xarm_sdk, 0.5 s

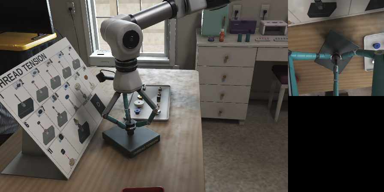R 569 -43 36, 0 0 -100, -48 -88 0, 35, tips 0 -24 167, 21 12 168, -20 11 167. Base. Camera 300 582 494, 30 -84 -45, -95 -32 -3
arm.set_servo_cartesian([569.2, -42.6, 36.4, 179.9, -0.1, -28.9])
arm.set_gripper_position(168)
arm.move_thumb(0.0, -23.9, 167.2)
arm.move_index(20.6, 11.6, 167.5)
arm.move_middle(-20.4, 11.4, 167.1)
base.move(0.0, 0.0, 0.0)

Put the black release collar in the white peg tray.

arm.set_servo_cartesian([569.7, -41.6, 36.0, 179.9, -0.1, -28.9])
arm.set_gripper_position(101)
arm.move_thumb(0.0, -14.9, 167.2)
arm.move_index(13.8, 8.2, 167.5)
arm.move_middle(-13.6, 8.0, 167.1)
